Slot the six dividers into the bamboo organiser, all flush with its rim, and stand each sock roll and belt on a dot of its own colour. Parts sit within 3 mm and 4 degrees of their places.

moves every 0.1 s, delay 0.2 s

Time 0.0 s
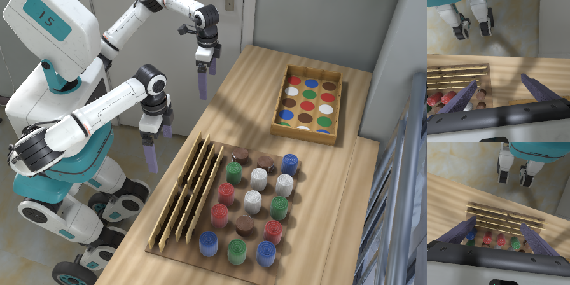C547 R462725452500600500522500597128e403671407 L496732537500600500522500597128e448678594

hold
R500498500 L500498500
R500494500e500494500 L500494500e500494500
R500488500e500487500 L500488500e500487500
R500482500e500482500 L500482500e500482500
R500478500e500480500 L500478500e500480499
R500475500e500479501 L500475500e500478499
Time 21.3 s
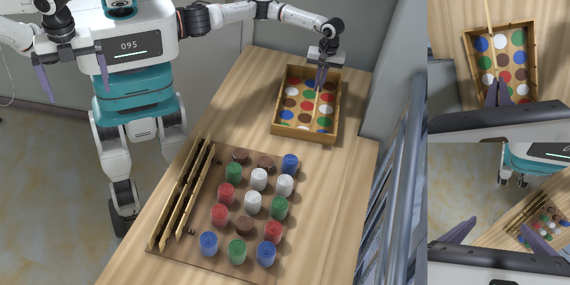C547 R414674458500600500596500528128e345626480 L603759563499600500404499528004e545698610

L504512502
L501504500
hold
hold
L499504500500499500500
L499507501
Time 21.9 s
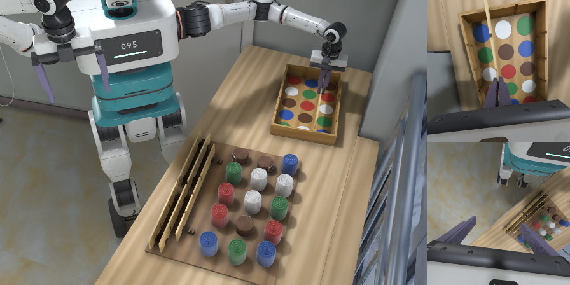C547 R414674458500600500596500528128e345626480 L608766568500600500404500528004e546699610

L499508501
L500508500
L500508500
L500507500
L500504500
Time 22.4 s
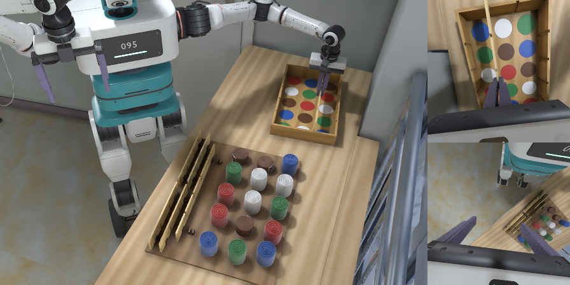C547 R414674458500600500596500529128e345626480 L607770568500600500404500527004e545699610

hold
hold
L500508500
L500517500
L500519500e500505498
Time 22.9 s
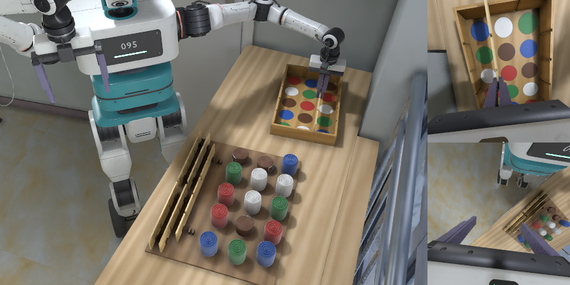C547 R414674458500600500596500529128e345626480 L607772568500600500404500527004e545699610

L500517500e500506498
L500513500
L500509500
L500504500
hold
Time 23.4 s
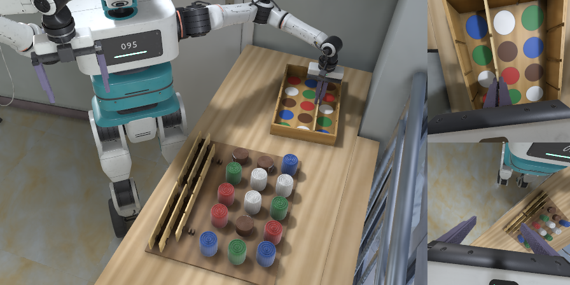C547 R414674458500600500596500528128e345626480 L607781568500600500404500527004e546701609

hold
L500502500500500500518
hold
hold
hold
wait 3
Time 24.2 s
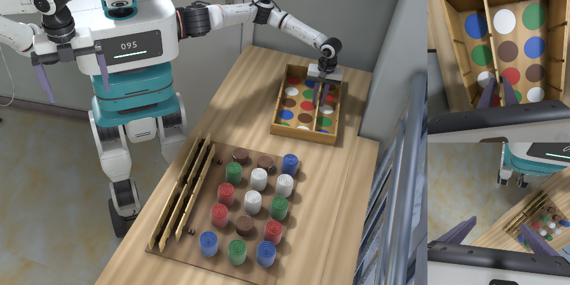C547 R414674458500600500596500529128e345626480 L607782568500600500404500527022e546701609

hold
L500489500
L499477500
L497465497e498495504
L494458493e499497502
L486460483e500497501
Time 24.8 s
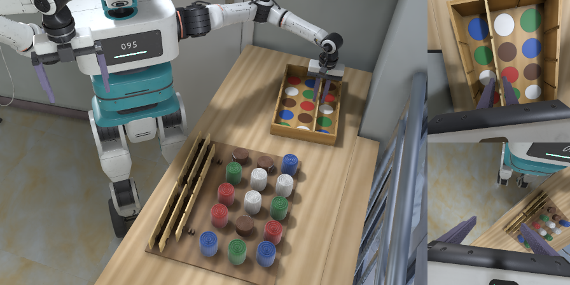C547 R414674458500600500596500529128e345626480 L607775568500600500404500527022e546699610

L477467471e502496499
L471477464e505497495
L469484461e506498493
L467489461e508497491
L466491461500501501500e509495490
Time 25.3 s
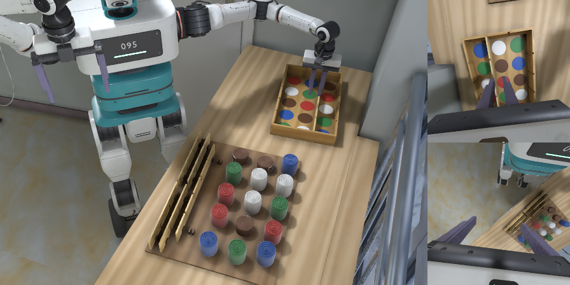C547 R414674458500600500596500529128e345626480 L596757554501600500404501527022e546698610

L465493461e511496486
L464494460
L464495461
L464495462
L463496463
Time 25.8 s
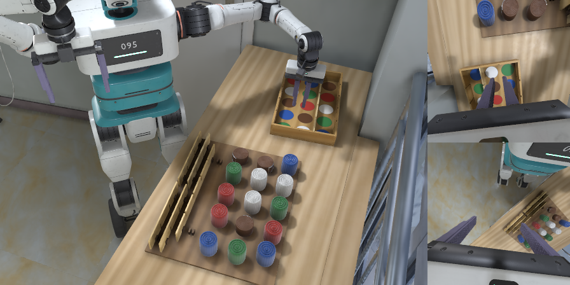C547 R414674458500600500596500529128e345626480 L577753533501600501404500528022e551695604

L462497463
L462498463499501501500
L461499463
L461500464
L460501465
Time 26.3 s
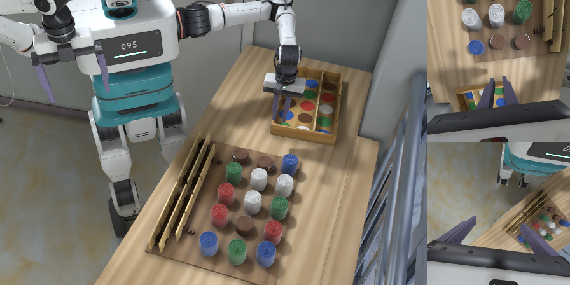C547 R414674458500600500596500529128e345626480 L556751512500600501404500529022e559687589

L460501466e506479455
L460502466499501500500
L461502466
L459504467
L459505467e491486448
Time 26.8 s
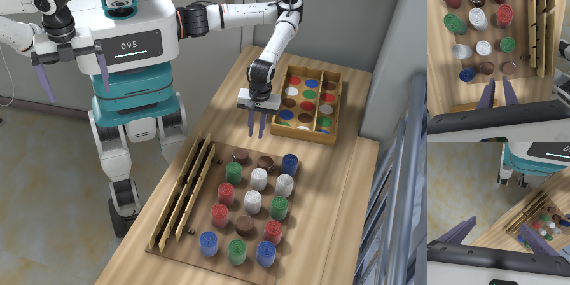C547 R414674458500600500596500529128e345626480 L534752493501600500404501530022e564676564

L459506468e487487449
L458506469
L458507469500501501500
L458509470
L458511471
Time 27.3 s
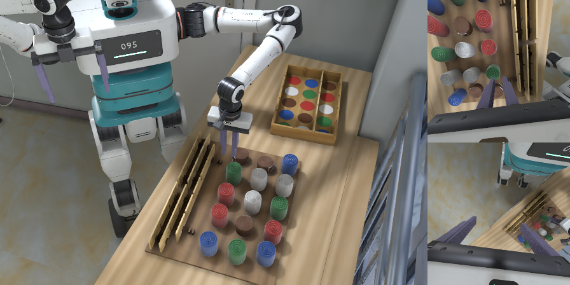C547 R414674458500600500596500529128e345626480 L511755476501600501405500530022e558669534

L459514472
L463517475e472505464
L474519482
L486518490
L494512495498501500500
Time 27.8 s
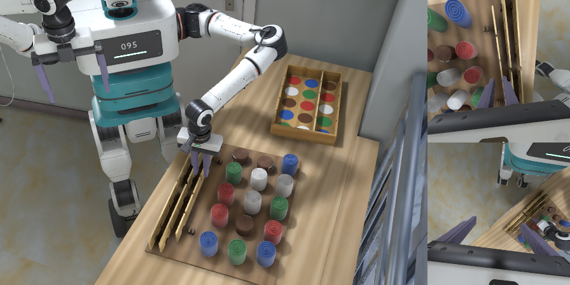C547 R414674458500600500596500528128e345626480 L489763462500600501405500530022e543671510

hold
L500500500
hold
hold
hold
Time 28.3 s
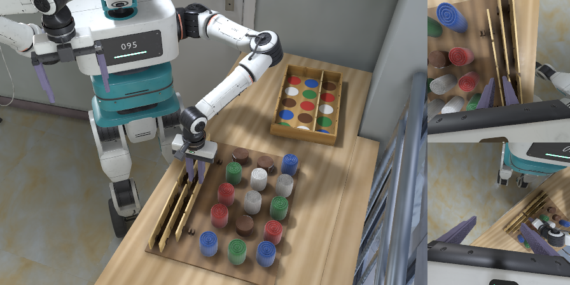C547 R414674458500600500596500529128e345626480 L486767460500600500405500531022e539673506

L500507501
L501516501
L501522501
L500524501
L499522501
L500518500
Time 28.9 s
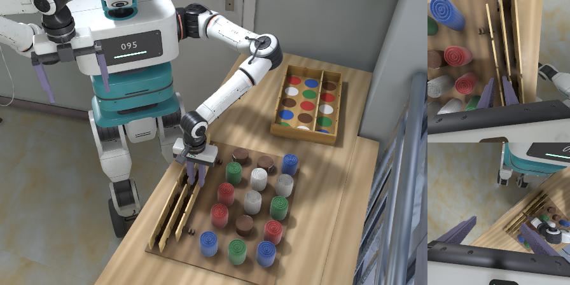C547 R414674458500600500596500529128e345626480 L486774460500600500405500531022e539678505

L501511500
hold
L500500500
hold
L500499500500500500478
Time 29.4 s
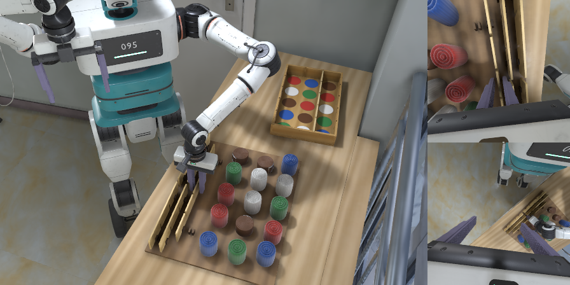C547 R414674458500600500596500529128e345626480 L486781460500600500405500531022e538681504

hold
L500500500
hold
hold
hold
hold
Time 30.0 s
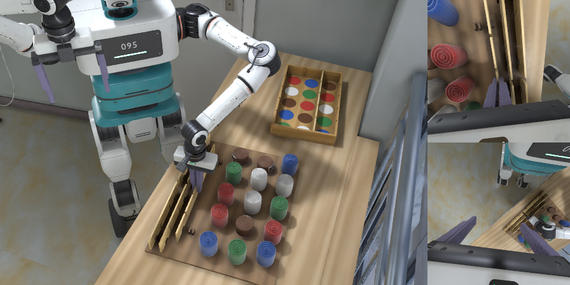C547 R414674458500600500596500528128e345626480 L486781460500600500405500531005e538681504

hold
L500489500
L500475500
L500461499
L502453501
L515457509501499500500e514475519
L531468518
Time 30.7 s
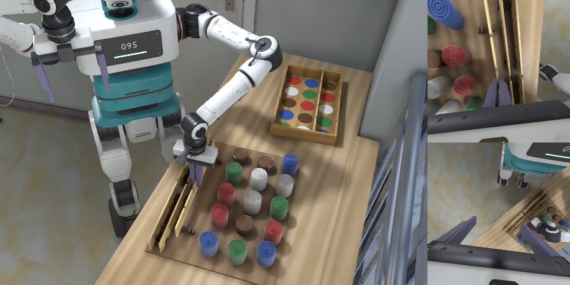C547 R414674458500600500596500529128e345626480 L486771460500600499405500531004e540676506

L542482524
L546492527
L547498529
L546499530
L545500532e519505549
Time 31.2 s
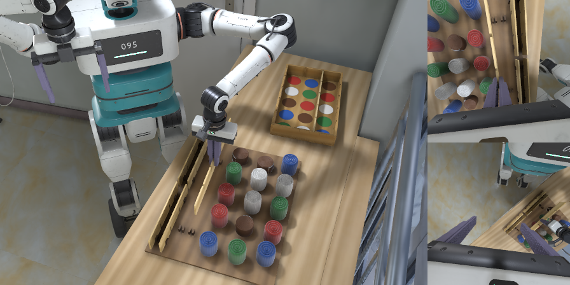C547 R414674458500600500596500529128e345626480 L503756470500600500405500530004e553668524

L545500533e516505553
L543500534
L542500536501499500500
L541500537
L540500538
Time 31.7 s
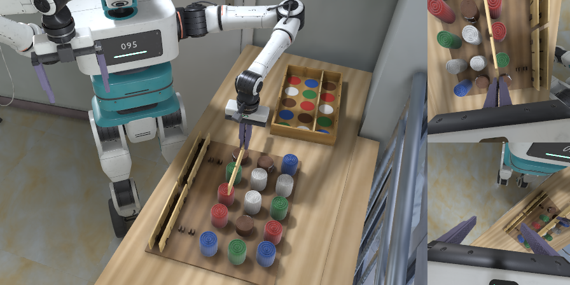C547 R414674458500600500596500528128e345626480 L528756487500600499405500530004e563673553

L539500539
L538500541500499499500
L537500542
L535500543
L534500544e480521538
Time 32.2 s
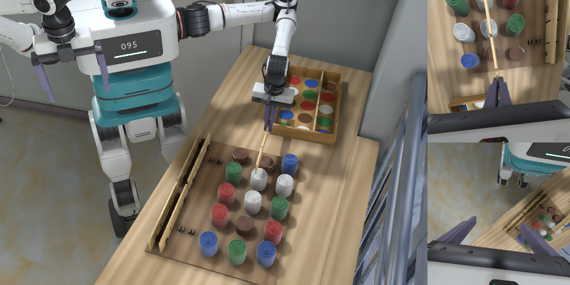C547 R414674458500600500596500528128e345626480 L550756509499600499404499529004e561684584

L533500545e478521535
L532499546e477518531
L531499547501499499500e477514528
L529500548e478511524
L527500549e479502523
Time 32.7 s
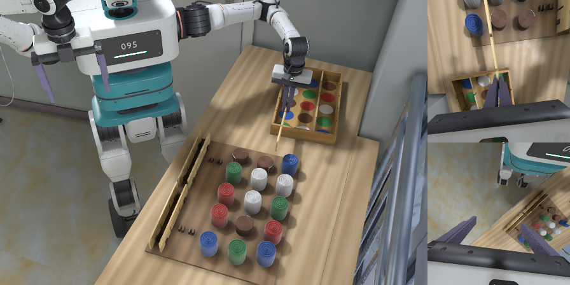C547 R414674458500600500596500529128e345626480 L569756533499600499404500529004e549696606

L525500550e480494522
L524502550e480496520
L522509548501499500500e482500516
L519516543e484504512
L513520529
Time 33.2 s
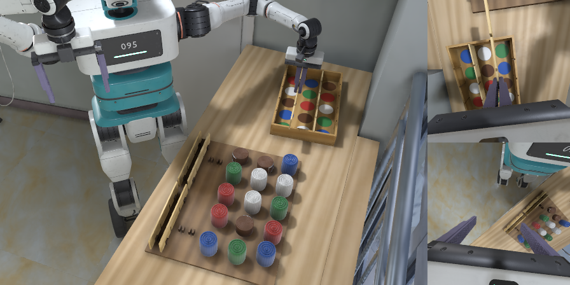C547 R414674458500600500596500529128e345626480 L583756560500600499404500528004e537698619

L506521514
L502514504
hold
hold
L500499500
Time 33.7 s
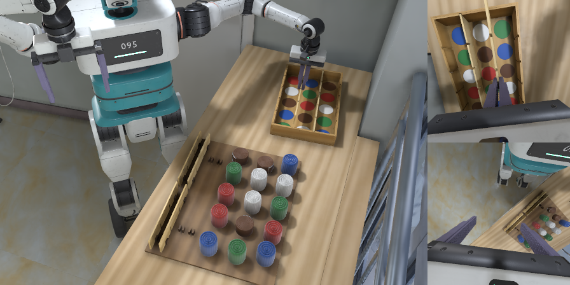C547 R414674458500600500596500528128e345626480 L589766574499600500404499528004e532699623

L500500500
L500503499
L500506499
L501507499
L501507499
L500506499
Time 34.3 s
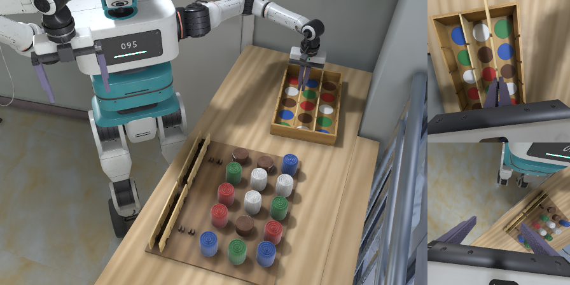C547 R414674458500600500596500528128e345626480 L589767573500600500404499527004e533699622

L500505500
L500505500
L500505500e498505500
L500503500
hold
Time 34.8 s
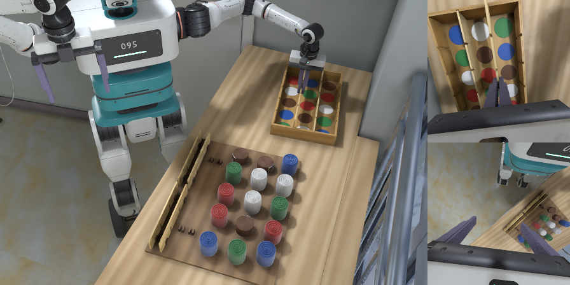C547 R414674458500600500596500529128e345626480 L589770573500600500404499527004e533699622

hold
L500500500
L500502500
L500509500
L500516500
L500518500
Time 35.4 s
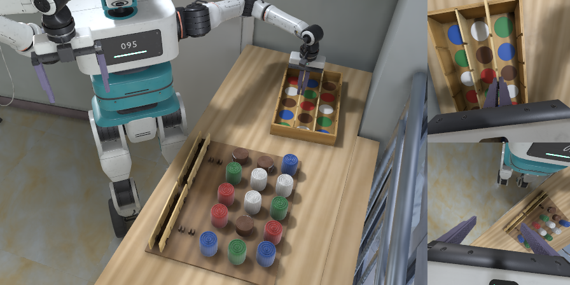C547 R414674458500600500596500529128e345626480 L589772573500600500404500527004e532701622

L500517500
L500513500e499506499
L500509500
L500504500
hold
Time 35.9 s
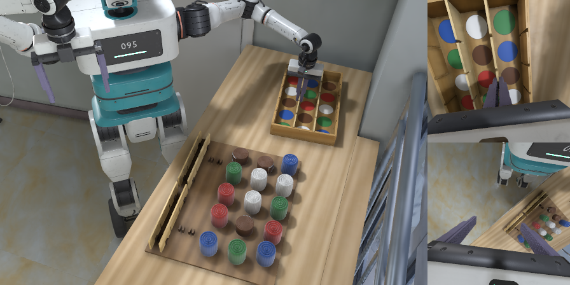C547 R414674458500600500596500528128e345626480 L589781573500600500404499527004e533702621

L500501500
hold
L500501500500500500518
hold
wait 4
L500500500
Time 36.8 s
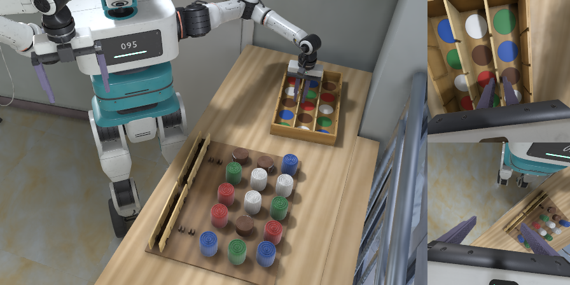C547 R414674458500600500596500529128e345626480 L589782573500600500404500527022e533703621

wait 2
L500489500
L500477499
L498465497e500493502
L496457491e502495500
L490460479
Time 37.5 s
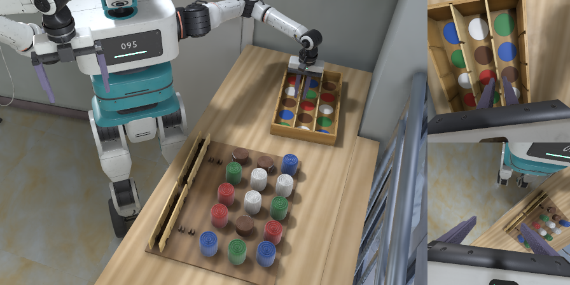C547 R414674458500600500596500529128e345626480 L589775573500600500404500527022e533701622

L484468466
L481478457
L479485454e520497483
L477489454e521498480
L476491453e522495478
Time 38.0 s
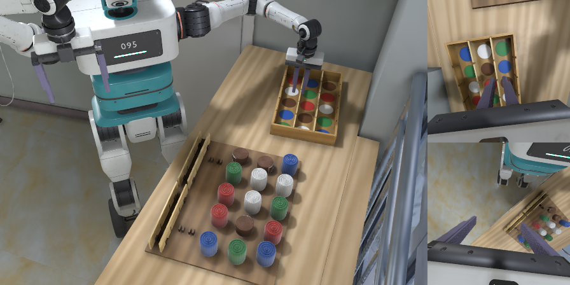C547 R414674458500600500596500528128e345626480 L581757557500600500404500527022e537697619

L475492453500501500500e523492476
L474493454
L473494455
L472494455
L471495456
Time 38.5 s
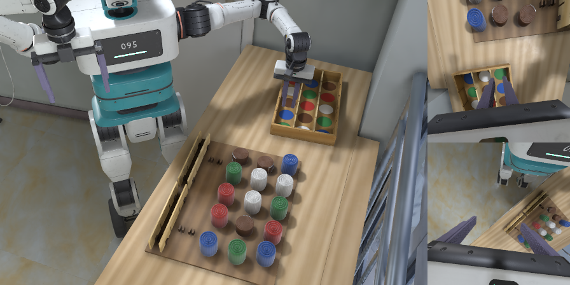C547 R414674458500600500596500528128e345626480 L567752531501600501404500528022e550694605

L471496456
L470496456
L469497457499501501500
L468498458
L467498459e505480451
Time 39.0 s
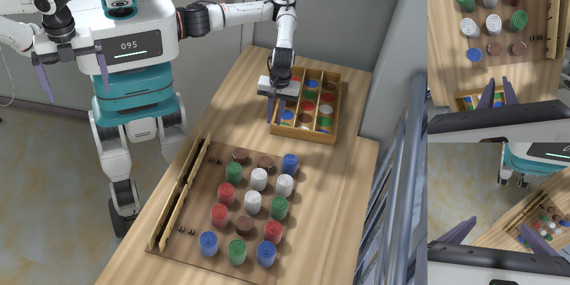C547 R414674458500600500596500529128e345626480 L551750507501600501404500528022e561684583

L466499459e502481451
L466499459
L464502461
L464502461499501500500
L463502462
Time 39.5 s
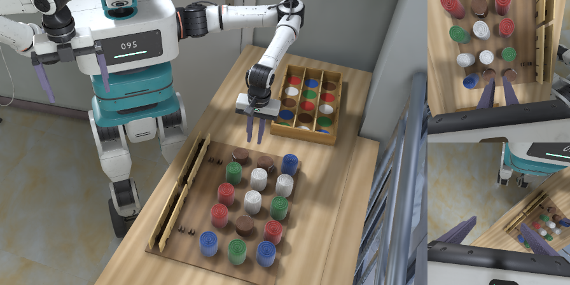C547 R414674458500600500596500529128e345626480 L530750482500600501404500529022e563673549

L462503463e483492453
L462505464e478494452
L462505464e476497455
L460506465
L460507466
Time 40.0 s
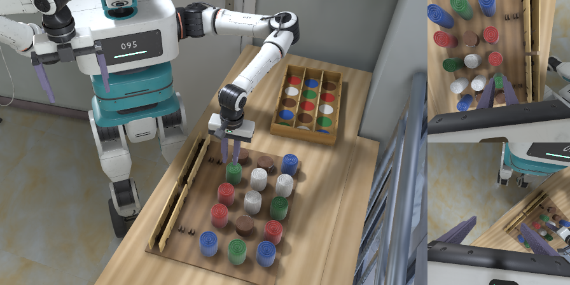C547 R414674458500600500596500529128e345626480 L511752464500600501404500530022e554670527

L459507467
L459508468499501500500
L458510470
L458512471
L460515473
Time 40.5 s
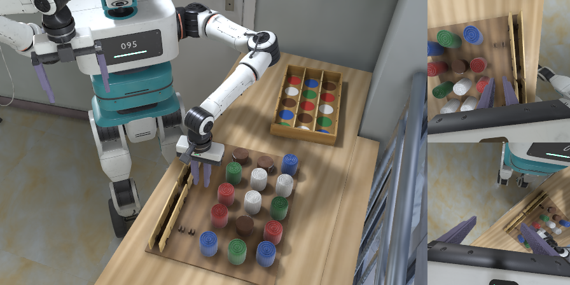C547 R414674458500600500596500528128e345626480 L488756446500600501405500530022e537672504

L464518475
L474519482
L485519489
L495512495
hold
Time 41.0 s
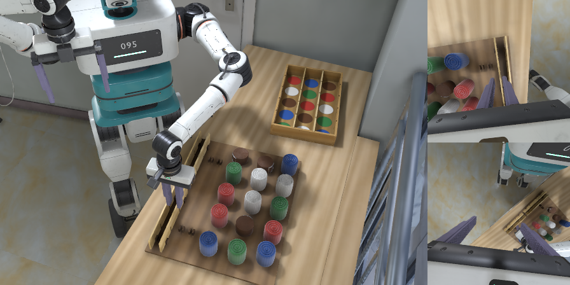C547 R414674458500600500596500528128e345626480 L469765434500600501405500530022e516679490

hold
hold
hold
L500508500
L500516501
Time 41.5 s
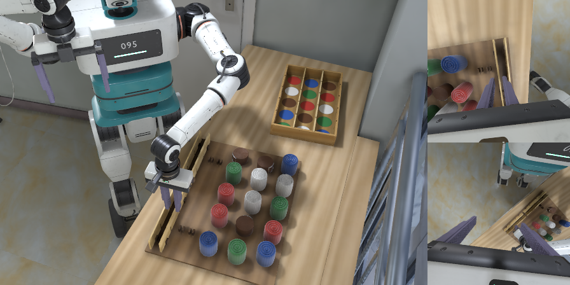C547 R414674458500600500596500529128e345626480 L469767433500600500405500530022e514681490

L500522501
L500524500
L500523500
L500518500
L500510500
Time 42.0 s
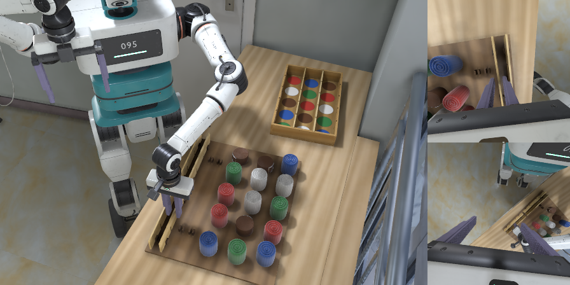C547 R414674458500600500596500528128e345626480 L469777433500600500405500530022e513686489

hold
hold
hold
L500500500500501500478
hold
hold
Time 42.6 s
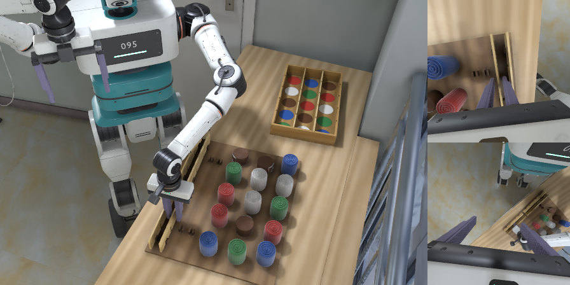C547 R414674458500600500596500529128e345626480 L469781433500600500405500531022e512689489

hold
hold
hold
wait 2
L500488500e503489501
L500475500
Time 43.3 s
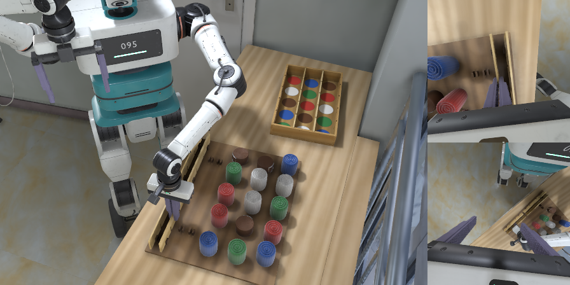C547 R414674458500600500596500529128e345626480 L469781433500600500405500531004e512689489

L500461500
L502453502500499500500
L514457511500495500500
L527468523501491500500
L537482531501488500500
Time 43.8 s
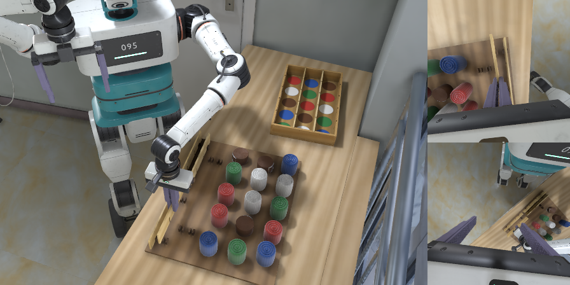C547 R414674458500600500596500529128e345627480 L469765433500600499405500531004e515679490

L541492534501486500500
L542498536501486500500
L542500537501486500500
L542501538501485500500e536495538
L542501538501485500500e533496541
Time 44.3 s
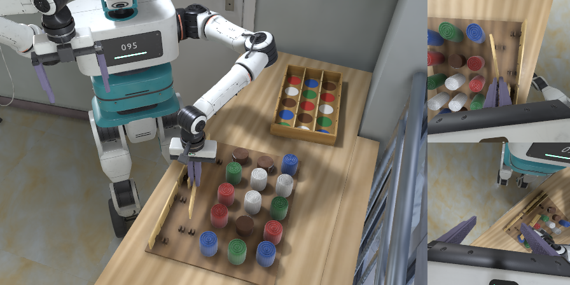C547 R414674458500600500596500529128e345627480 L488755449500600499400500509004e537671504

L541502538501486500500e531499545
L541501538501486500500e527501547
L541500538501486500500
L540500539501486500500
L539500539501486499500
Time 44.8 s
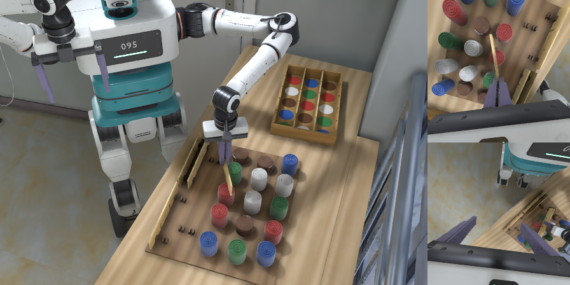C547 R414674458500600500596500528128e345626480 L511756470500600499402499482004e556670529

L539500539501485499500
L539501539501486500500
L539501539501486500500
L539500539501486499500
L538499540501486500500
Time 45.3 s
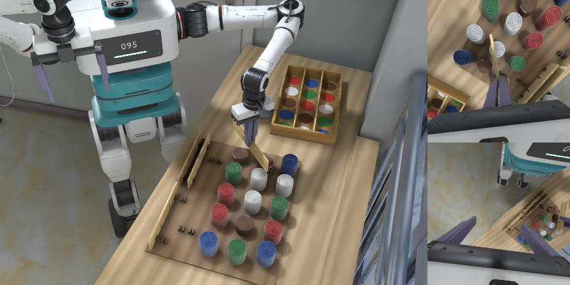C547 R414674458500600500596500528128e345626480 L533756491499600499410499456004e564676559

L538500540501486500500
L538500541501486499500
L538500541501486499500e483520542
L537500541501486500500e481521539
L536501541501486500500
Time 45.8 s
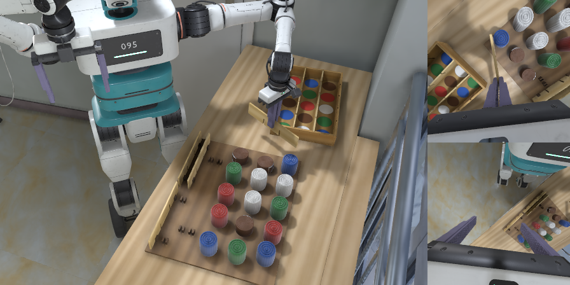C547 R414674458500600500596500528128e345626480 L554756513500600499426499433004e560686589

L536501541501486499500
L537500542501486499500
L536499542501486500500e484510520
L535501542501486500500e485510517
L535503542500486499500e487506514
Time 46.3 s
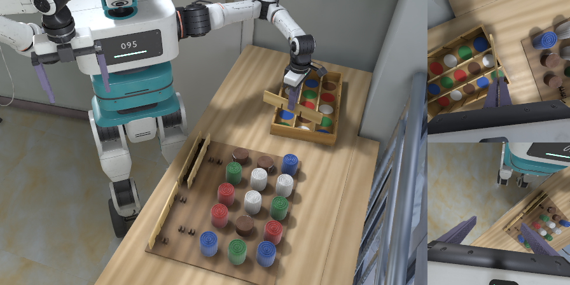C547 R414674458500600500596500528128e345626480 L575756536499600500446499416004e549695607

L534509540501487499500e490505510
L530516536501488499500
L520521524501492499500
L510522511500497499500
L504514504500499499500
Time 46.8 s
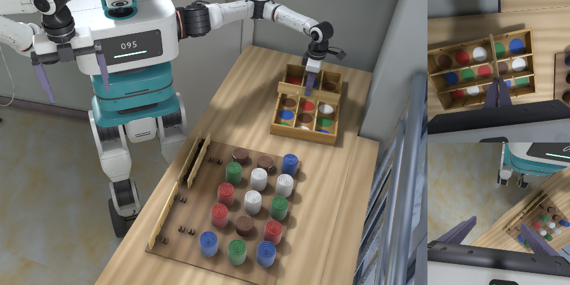C547 R414674458500600500596500529128e345626480 L593760558499600500469499405004e543699613

hold
hold
hold
hold
L499504499
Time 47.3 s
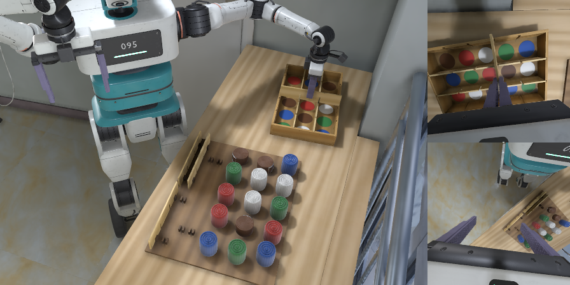C547 R414674458500600500596500528128e345626480 L596766562500600500473500404004e542699614

L499508498
L499509499
L500508500e500504499
L500508500
L500507499
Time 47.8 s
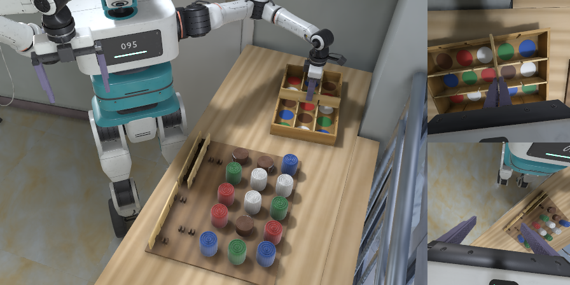C547 R414674458500600500596500529128e345626480 L595769561500600500472500404004e542699614

L500505500
hold
hold
hold
L499508500
L499517500
